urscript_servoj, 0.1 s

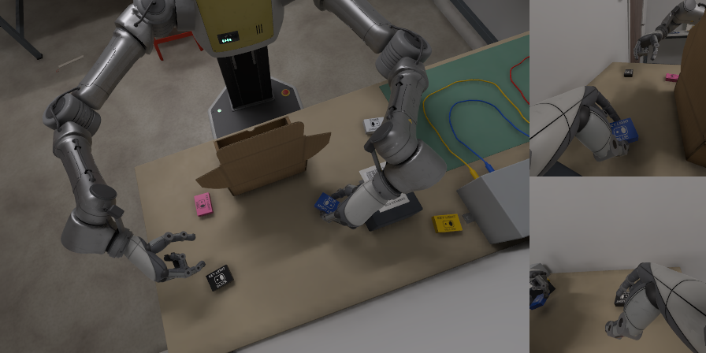R joints 64 61 -43 77 112 -54 29, 781 -260 84, -13 77 -62, 99 14 -2, 33, tips 13 16 134, 17 85 135, 7 47 80, -11 43 71. L joints 76 39 -44 67 103 -75 2, 754 85 56, -35 -31 -88, -67 74 1, 23, tips 14 -23 134, 16 -76 135, 7 -48 68, -11 -45 61. Torso joints 532. Base. Camera 911 -59 765, -36 1 -93, 25 96 -9
servoj([1.1203, 1.0654, -0.7429, 1.3412, 1.9563, -0.9386, 0.5140]) # right
rq_move(173) # right
set_thumb([0.013, 0.016, 0.134]) # right
set_index([0.017, 0.085, 0.135]) # right
set_middle([0.007, 0.047, 0.080]) # right
set_ring([-0.011, 0.043, 0.071]) # right
servoj([1.3266, 0.6815, -0.7731, 1.1770, 1.7974, -1.3145, 0.0273]) # left
rq_move(199) # left
set_thumb([0.014, -0.023, 0.134]) # left
set_index([0.016, -0.076, 0.135]) # left
set_middle([0.007, -0.048, 0.068]) # left
set_ring([-0.011, -0.045, 0.061]) # left
set_torso([0.532])
set_base([0.000, 0.000, 0.0000])

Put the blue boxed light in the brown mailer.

servoj([1.2366, 0.8895, -0.7538, 1.0026, 1.9536, -1.0655, 0.3038]) # right
rq_move(174) # right
servoj([1.3206, 0.6815, -0.7738, 1.1808, 1.7965, -1.3104, 0.0260]) # left
rq_move(237) # left
set_thumb([0.015, -0.034, 0.132]) # left
set_index([0.017, -0.065, 0.133]) # left
set_ring([-0.011, -0.046, 0.061]) # left
set_torso([0.536])
set_base([0.000, 0.000, 0.0003])
